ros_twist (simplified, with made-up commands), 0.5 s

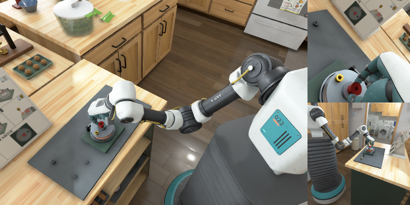R 527 -335 99, 0 0 -100, 87 -50 0, 9, tips 16 30 125, 16 64 126, 7 45 70, -10 42 62, -22 40 56. Camera 505 149 798, -24 -59 -77, -95 31 6

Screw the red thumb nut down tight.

twist: {linear: {x: 0.000, y: 0.000, z: 0.000}, angular: {x: 0.00, y: 0.00, z: 0.00}}
gripper: {position: 0.011}
thumb: {thumb_x: -0.032, thumb_y: 0.001, thumb_z: 0.000}
index: {index_x: 0.026, index_y: -0.001, index_z: 0.000}
middle: {middle_x: 0.000, middle_y: 0.000, middle_z: 0.000}
ring: {ring_x: 0.000, ring_y: 0.000, ring_z: 0.000}
little: {little_x: 0.000, little_y: 0.000, little_z: 0.000}
